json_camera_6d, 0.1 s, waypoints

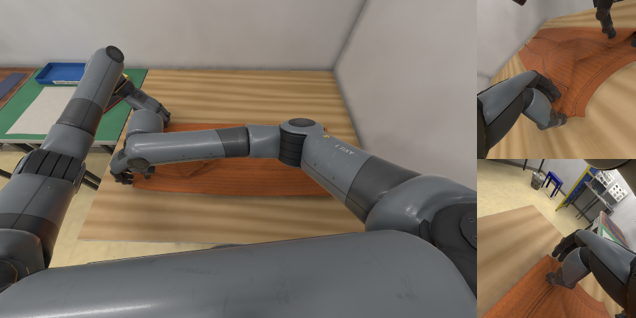R -318 58 584, 0 51 86, -98 15 -9, 36, tips 17 21 123, 26 73 125, 6 73 125, -15 74 121. L -312 -126 695, -2 51 86, -96 -24 12, 36, tips 17 -21 124, 26 -73 125, 6 -73 125, -15 -73 121. Base. Camera 564, 0 -50 -86
{"right": {"position": [-0.318, 0.058, 0.584], "rotation": [0.180, 0.849, -0.497, -0.984, 0.153, -0.094], "gripper": 0.036, "thumb": [0.017, 0.021, 0.123], "index": [0.026, 0.073, 0.125], "middle": [0.006, 0.073, 0.125], "ring": [-0.015, 0.074, 0.121]}, "left": {"position": [-0.312, -0.126, 0.695], "rotation": [-0.270, 0.825, -0.495, -0.963, -0.242, 0.123], "gripper": 0.036, "thumb": [0.017, -0.021, 0.124], "index": [0.026, -0.073, 0.125], "middle": [0.006, -0.073, 0.125], "ring": [-0.015, -0.073, 0.121]}, "base": [0.000, 0.000, 0.000]}

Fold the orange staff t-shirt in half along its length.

{"right": {"position": [-0.318, 0.059, 0.586], "rotation": [0.189, 0.848, -0.495, -0.982, 0.162, -0.098], "gripper": 0.035, "thumb": [0.017, 0.020, 0.123], "index": [0.026, 0.072, 0.125], "middle": [0.006, 0.072, 0.125], "ring": [-0.015, 0.072, 0.121]}, "left": {"position": [-0.311, -0.124, 0.698], "rotation": [-0.283, 0.822, -0.493, -0.959, -0.253, 0.129], "gripper": 0.036, "thumb": [0.017, -0.020, 0.124], "index": [0.026, -0.073, 0.125], "middle": [0.006, -0.073, 0.125], "ring": [-0.015, -0.074, 0.121]}, "base": [0.000, 0.000, 0.001]}
